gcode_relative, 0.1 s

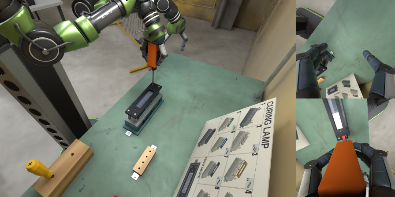R 456 78 252, 1 -1 -100, -86 51 -2, 36, tips 0 -28 145, 12 25 145, -12 26 146. L 523 266 207, -1 -1 -100, 93 37 -2, 87, tips 0 53 146, 12 -52 147, -12 -51 146. Base. Camera 542 -471 622, -13 66 -74, 98 20 1

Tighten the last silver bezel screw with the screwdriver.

T1 G91 G1 X0.0 Y0.1 Z3.9 A0.0 B0.0 C2.5 S21.0
T2 G91 G1 X0.0 Y0.0 Z0.0 A0.0 B0.0 C0.0 S87.9
